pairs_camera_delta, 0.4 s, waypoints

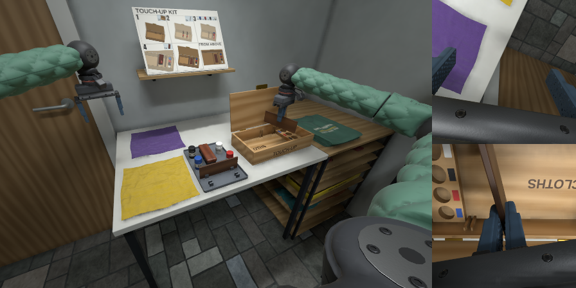R 318 -125 863, 0 85 53, -77 34 -54, 5. L -435 -113 682, 0 84 54, -82 31 -48, 110. Base. Head -35 32. Camera 521, 0 -84 -54

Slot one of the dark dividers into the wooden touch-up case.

R: position x=+58 y=-10 z=+40 rotation rx=-0.3 ry=+10.5 rz=+6.5 grip=-5 | L: position x=+0 y=+0 z=+0 | base forward=+0 left=+0 turn_left=+0.0 | head pan=+0.1 tilt=+0.0
